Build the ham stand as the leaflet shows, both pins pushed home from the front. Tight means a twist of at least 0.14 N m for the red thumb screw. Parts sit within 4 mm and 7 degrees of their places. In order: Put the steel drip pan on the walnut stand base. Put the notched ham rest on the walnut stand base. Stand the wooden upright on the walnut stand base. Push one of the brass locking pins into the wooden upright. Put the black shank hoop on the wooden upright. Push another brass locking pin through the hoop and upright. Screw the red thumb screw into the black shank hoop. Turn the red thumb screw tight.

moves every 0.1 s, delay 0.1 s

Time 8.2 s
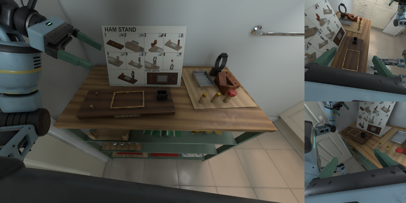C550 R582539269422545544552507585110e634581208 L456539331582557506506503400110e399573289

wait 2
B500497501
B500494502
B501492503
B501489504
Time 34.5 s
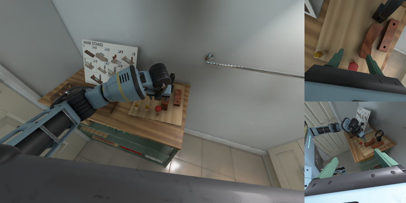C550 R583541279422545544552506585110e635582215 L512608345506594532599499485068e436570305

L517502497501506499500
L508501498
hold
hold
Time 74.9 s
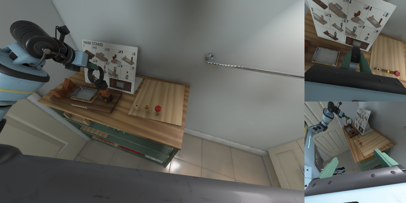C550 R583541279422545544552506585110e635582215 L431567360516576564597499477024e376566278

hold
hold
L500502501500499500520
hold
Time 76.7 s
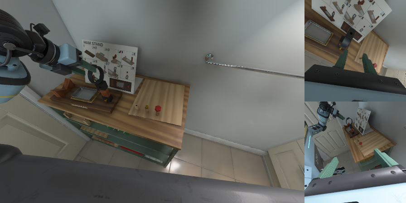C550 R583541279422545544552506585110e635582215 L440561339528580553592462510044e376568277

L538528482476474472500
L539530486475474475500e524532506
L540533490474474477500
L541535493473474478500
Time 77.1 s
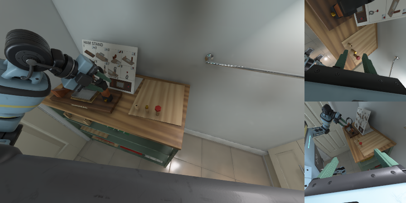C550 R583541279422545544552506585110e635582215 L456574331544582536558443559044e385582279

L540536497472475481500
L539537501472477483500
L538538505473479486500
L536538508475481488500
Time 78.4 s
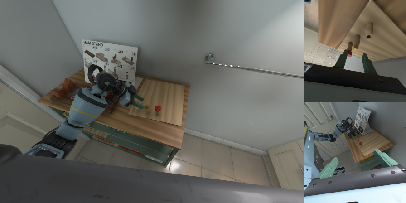C550 R583541279422545544552506585110e635582215 L488607337565576507489500599044e411601279

L501503500500499500500
L503507500
L507511501
L509513502500500501500
L509513502
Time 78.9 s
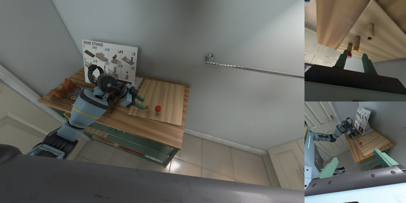C550 R583541279422545544552506585110e635582215 L490609337565576508488500599044e412602278

L509510501
L506507500
L503504500
hold
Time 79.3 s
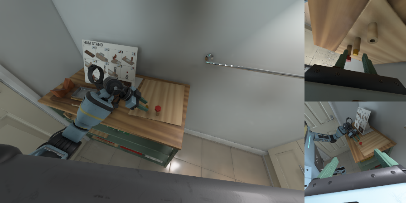C550 R583541279422545544552506585110e635582215 L494614337564576508488500599044e414604278

hold
L500500500500499500460
L500500500500499500460
L500500500500500500460
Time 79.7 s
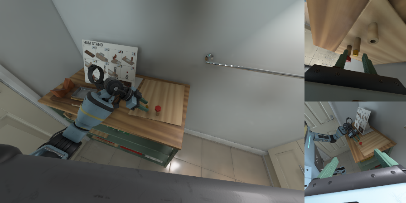C550 R583541279422545544552506585110e635582215 L494614337564576508487500599034e414604278

L500500500500500500473
hold
hold
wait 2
L500495500
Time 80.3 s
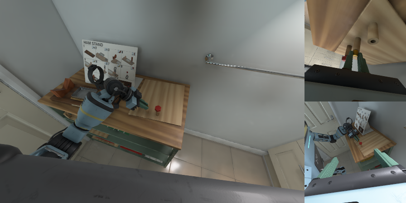C550 R583541279422545544552506585110e635582215 L494614337564576508487500599015e414604278

L500489500
L500479501
L499472501501501500500
L495468498503503501500
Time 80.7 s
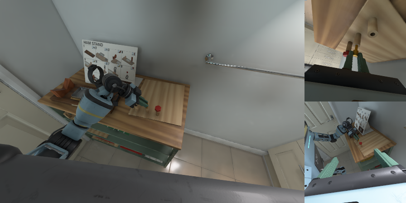C550 R583541279422545544552506585110e635582215 L494608337564576508487500599015e414602280

L489469495508505502500
L479476492515509505500
L469485489521514508500
L460493488527519511500
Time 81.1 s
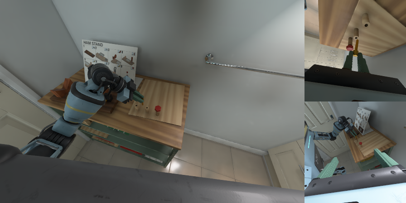C550 R583541279422544544552507585110e635582215 L485596334560579517502477597015e406597281

L454498489532522514500
L452500492533523517500
L453500495532524520500
L453499498530524522500
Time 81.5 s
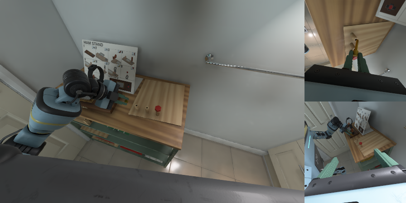C550 R583541279422544544552506585110e635582215 L467595331550579536537443573015e389593273

L454499500529523524500
L454499503528523526500
L455499505526522528500
L456498508525521530500
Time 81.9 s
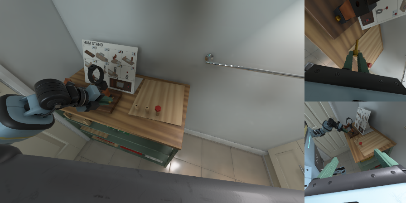C550 R583541279422544544552506585110e635582215 L444595331534574557582447520015e366576255

L458498510523520532500
L463498512520518530500
L470499513516515526500
L479499511511510519500
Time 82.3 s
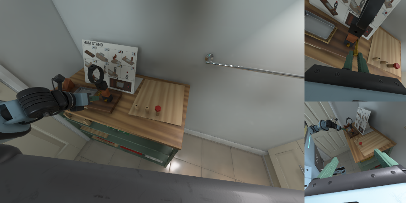C550 R583541279422544544552506585110e635582215 L428594337520566572598488484015e358561247

L487499508507506512500
L493500504
L498500501501500501500
hold
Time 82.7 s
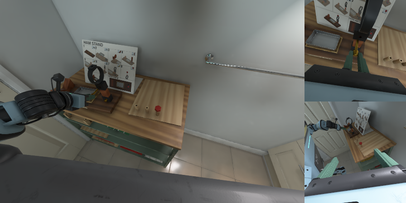C550 R583541279422545544552506585110e635582215 L424594339517564575598500478015e357558246

L500500500500500500500
hold
hold
hold
L501500501
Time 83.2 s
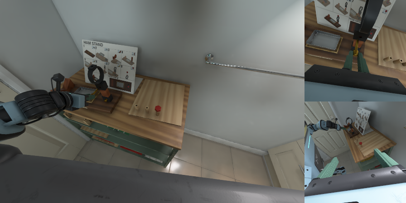C550 R583541279422545544552506585110e635582215 L424594339517563575598500478015e357558246

L502499502
L504499503501501500500
L505499503502501499500
L505500505
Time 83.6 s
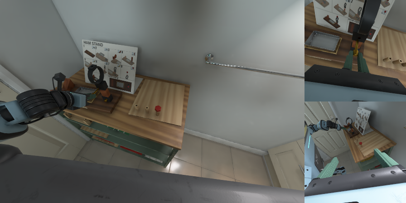C550 R583541279422545544552506585110e635582215 L426593340518562576597499477015e358561247

L504500506
L503500508
L502500510
L503500512
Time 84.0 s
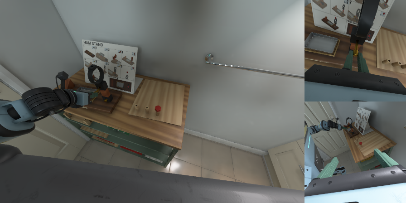C550 R583541279422545544552506585110e635582215 L427593343518562576597499477015e360566250

L504500514
L504500514
L503500513
L503500511
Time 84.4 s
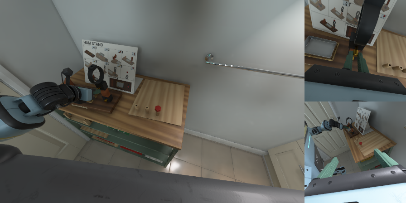C550 R583541279422545544552506585110e635582215 L429593349518562576597499477015e364572254

L502500509
L502500507
L501500504
hold
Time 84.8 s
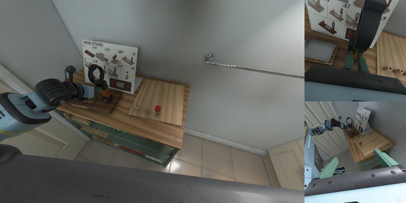C550 R583541279422545544552506585110e635582215 L429593352518562576597499477015e366574257

hold
L500500501500501500522
hold
hold
hold
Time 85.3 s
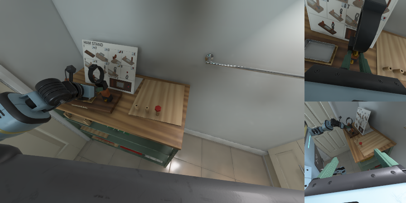C550 R583541279422545544552506585110e635582215 L429593353519562576597499477030e366574257

hold
hold
hold
hold
L499498496
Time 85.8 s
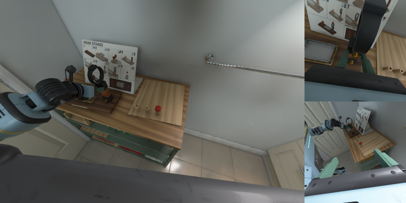C550 R583541279422545544552506585110e635582215 L429593353519562576597499477037e366574257

L499496492
L501494485499501502500
L505494479497502504523
L515496475495505507500
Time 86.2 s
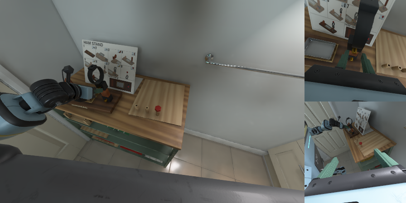C550 R583541279422545544552506585110e635582215 L430591346518564575597501475041e364571255

L525500475492508510500
L535506477490511513500
L543510481489513514500
L547511484487514514500e539517547
